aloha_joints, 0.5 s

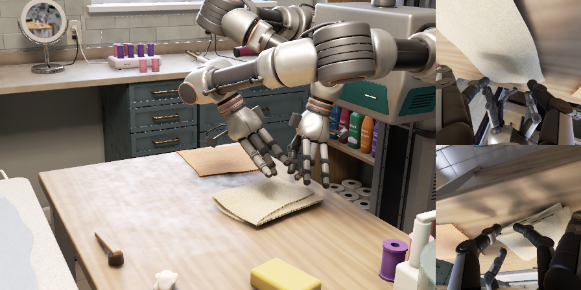R joints 103 -8 -109 125 77 -80 55, 365 104 39, 31 -5 -95, 18 98 1, 20, tips 0 -21 145, 23 103 129, 0 16 146, -23 99 132. L joints 98 14 -112 83 -68 101 -37, 451 110 64, -37 38 -85, -27 -92 -29, 68, tips 0 44 145, 23 -98 133, 0 -42 146, -23 -98 133. Torso joints 655. Base. Camera 1076 1087 506, -43 -84 -32, -89 45 1
[1.712, 0.248, -1.962, 1.449, -1.195, 1.769, -0.653, 0.54, 0.000, 0.044, 0.145, 0.023, -0.098, 0.133, 0.000, -0.042, 0.146, -0.023, -0.098, 0.133, 1.799, -0.148, -1.897, 2.184, 1.352, -1.400, 0.967, 0.16, 0.000, -0.021, 0.145, 0.023, 0.103, 0.129, 0.000, 0.016, 0.146, -0.023, 0.099, 0.132, 0.655, 0.000, 0.000, 0.000]

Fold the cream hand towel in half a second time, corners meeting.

[1.715, 0.296, -1.911, 1.532, -1.275, 1.723, -0.924, 0.53, 0.000, 0.043, 0.145, 0.023, -0.102, 0.129, 0.000, -0.042, 0.146, -0.023, -0.102, 0.129, 1.789, -0.315, -1.864, 2.026, 1.489, -1.457, 1.080, 0.18, 0.000, -0.022, 0.145, 0.023, 0.103, 0.129, 0.000, 0.019, 0.146, -0.023, 0.103, 0.128, 0.654, 0.000, 0.000, 0.000]
